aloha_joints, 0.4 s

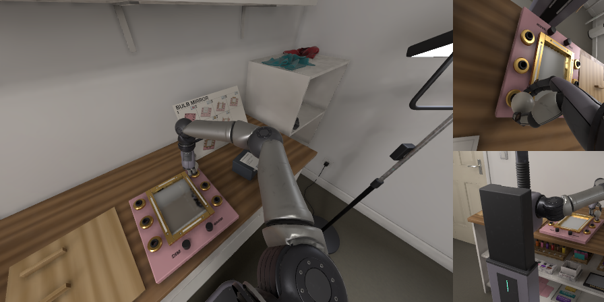R joints 105 44 65 74 -66 -80 -118, 556 -232 90, 41 -24 -88, -68 56 -47, 39, tips 12 14 104, 20 65 105, 5 66 105, -8 34 53. Torso joints 702. Base. Head -40 43. Camera 114 -55 600, 56 -47 -68, -64 -76 0
[1.832, 0.767, 1.134, 1.288, -1.151, -1.396, -2.067, 0.49, 0.012, 0.014, 0.104, 0.020, 0.065, 0.105, 0.005, 0.066, 0.105, -0.008, 0.034, 0.053, 0.702, 0.000, 0.000, 0.000, -0.700, 0.749]

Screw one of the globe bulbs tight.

[1.896, 0.739, 1.018, 1.288, -1.153, -1.194, -0.955, 0.30, 0.014, 0.029, 0.102, 0.019, 0.057, 0.104, 0.005, 0.057, 0.103, -0.008, 0.034, 0.050, 0.702, 0.000, 0.000, 0.000, -0.700, 0.749]
